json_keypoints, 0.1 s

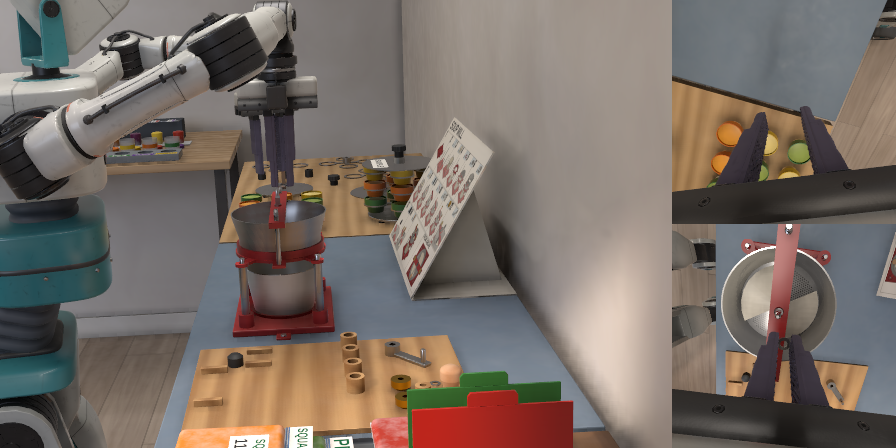R 429 -58 249, -1 -1 -100, 97 -23 0, 14. L 491 409 178, 1 0 -100, -98 -22 -1, 40. Base. Camera 150 -1562 571, 23 94 -26, 97 -25 -4
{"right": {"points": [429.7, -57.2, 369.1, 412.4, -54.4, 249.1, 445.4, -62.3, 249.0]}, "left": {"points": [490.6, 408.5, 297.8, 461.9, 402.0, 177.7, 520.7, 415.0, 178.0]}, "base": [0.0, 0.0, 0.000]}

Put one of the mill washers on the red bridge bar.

{"right": {"points": [436.7, 1.6, 367.1, 426.9, 3.8, 247.1, 446.4, -0.8, 247.1]}, "left": {"points": [490.8, 408.3, 297.8, 462.2, 401.7, 177.6, 520.9, 414.7, 177.9]}, "base": [-0.2, -0.1, 0.000]}
